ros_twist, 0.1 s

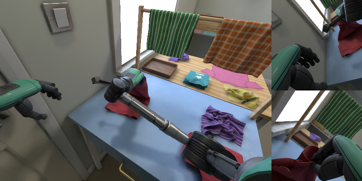R 605 -205 928, 42 -39 -82, 59 -56 57, 0, tips 16 36 123, 21 49 125, 4 46 125, -12 47 122, -27 49 109. L 474 117 995, 29 -20 -94, -75 56 -35, 50, tips 15 -14 125, 21 -80 126, 4 -79 125, -13 -80 122, -28 -82 109. Base. Head -20 32. Camera 151 -31 1281, 71 -29 -64, -34 -94 5

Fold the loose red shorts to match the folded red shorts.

right_twist: {linear: {x: -0.016, y: 0.013, z: -0.004}, angular: {x: 0.00, y: 0.00, z: 0.00}}
right_gripper: {position: 0.001}
right_thumb: {thumb_x: 0.000, thumb_y: 0.000, thumb_z: 0.000}
right_index: {index_x: 0.000, index_y: 0.000, index_z: 0.000}
right_middle: {middle_x: 0.000, middle_y: 0.000, middle_z: 0.000}
right_ring: {ring_x: 0.000, ring_y: 0.000, ring_z: 0.000}
right_little: {little_x: 0.000, little_y: 0.000, little_z: 0.000}
left_twist: {linear: {x: 0.000, y: 0.000, z: 0.000}, angular: {x: 0.00, y: 0.00, z: 0.00}}
left_gripper: {position: 0.050}
left_thumb: {thumb_x: 0.000, thumb_y: 0.000, thumb_z: 0.000}
left_index: {index_x: 0.000, index_y: 0.000, index_z: 0.000}
left_middle: {middle_x: 0.000, middle_y: 0.000, middle_z: 0.000}
left_ring: {ring_x: 0.000, ring_y: 0.000, ring_z: 0.000}
left_little: {little_x: 0.000, little_y: 0.000, little_z: 0.000}
cmd_vel: {linear: {x: 0.000, y: 0.000}, angular: {z: 0.00}}
head: {pan: 0.00, tilt: 0.00}
